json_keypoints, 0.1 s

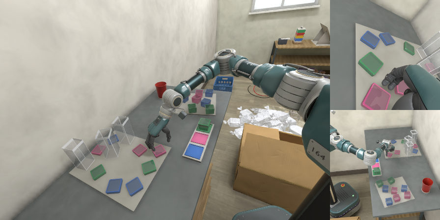R 501 -328 53, -2 4 -100, 93 37 0, 68, tips 15 5 124, 23 88 125, 6 89 125, -10 40 66, -21 39 60. Base. Camera 482 177 577, -4 -83 -56, -98 14 -13
{"arm": {"points": [503.6, -333.1, 172.4, 460.5, -344.4, 52.6, 542.4, -312.1, 52.4], "thumb": [15.1, 5.5, 124.0], "index": [23.4, 88.4, 125.3], "middle": [6.1, 88.7, 124.8], "ring": [-9.9, 40.0, 66.1], "little": [-21.2, 39.0, 59.6]}, "base": [0.0, 0.0, 0.000]}

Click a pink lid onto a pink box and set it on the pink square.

{"arm": {"points": [518.3, -328.1, 166.2, 476.3, -337.5, 45.9, 559.1, -308.6, 46.7], "thumb": [15.0, 5.7, 124.0], "index": [23.4, 88.3, 125.3], "middle": [6.1, 89.1, 124.8], "ring": [-9.9, 40.0, 65.6], "little": [-21.0, 39.1, 59.7]}}
